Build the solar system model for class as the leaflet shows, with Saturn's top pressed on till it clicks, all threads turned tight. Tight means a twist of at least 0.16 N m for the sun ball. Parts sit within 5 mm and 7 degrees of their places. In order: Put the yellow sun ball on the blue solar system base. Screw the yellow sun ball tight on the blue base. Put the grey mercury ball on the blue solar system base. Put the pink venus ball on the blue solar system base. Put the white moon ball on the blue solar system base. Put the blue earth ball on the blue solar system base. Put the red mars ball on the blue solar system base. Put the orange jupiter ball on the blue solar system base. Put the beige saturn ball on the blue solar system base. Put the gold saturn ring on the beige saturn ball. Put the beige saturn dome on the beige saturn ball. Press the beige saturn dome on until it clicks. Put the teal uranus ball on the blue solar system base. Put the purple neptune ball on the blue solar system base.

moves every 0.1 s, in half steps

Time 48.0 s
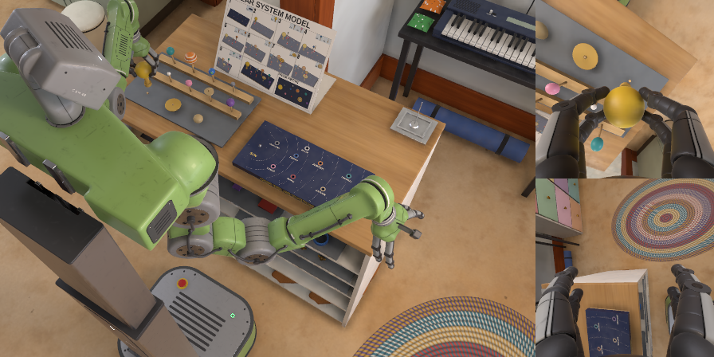C558 R578799389542591504445529422126t518426647i518574647m482574647r482426647e487782378 L386821559500600501400500508039t519527646i518471646m482470646r482529646e380776483

L591440504499520502500
L599450494497522500500
L605454487498524499500
L604466476500524500500
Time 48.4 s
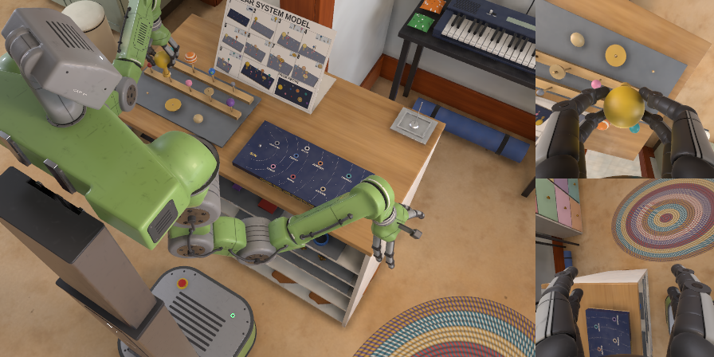C558 R578799389542591504445529422126t518426647i518574647m482574647r482426647e486782378 L404812559500600500402500521039t519527646i518471646m482470646r482529646e389770487

L604470470501524498500
L605476463500524497500
L603482459498524499500
L601488455500524500500
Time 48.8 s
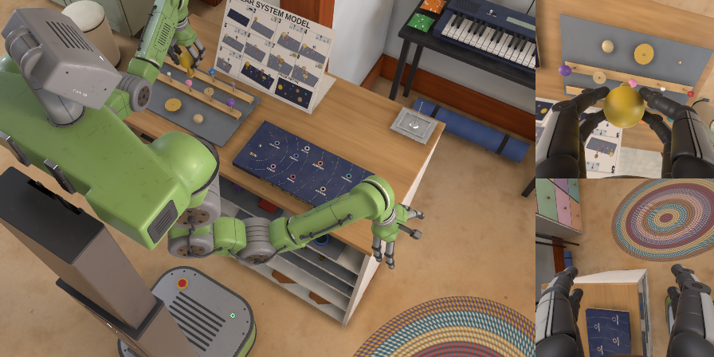C558 R578799388542591504445529422126t518426647i518574647m482574647r482426647e486782378 L429806552500600500408500540039t519527646i518471646m482470646r482529646e399767484

L601490452500524500500
L599494448500524497500
L597498443500524497500
L594504438500524500500
